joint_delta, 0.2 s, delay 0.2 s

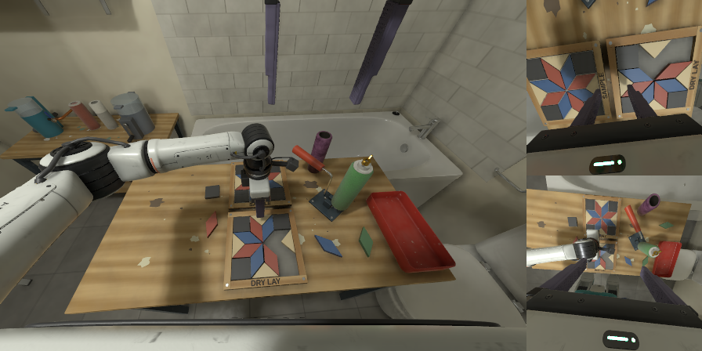R joints 136 19 -107 81 -47 98 -123, 432 -84 430, 0 0 -100, 0 -100 0, 128. L joints 74 14 -88 89 -106 88 -10, 443 12 65, 1 0 -100, -100 -9 -1, 62. Torso joints 379. Base. Head 0 50. Camera 147 0 563, 64 0 -77, 0 -100 0

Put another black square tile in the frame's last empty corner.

L505614512482520483387500 E500499
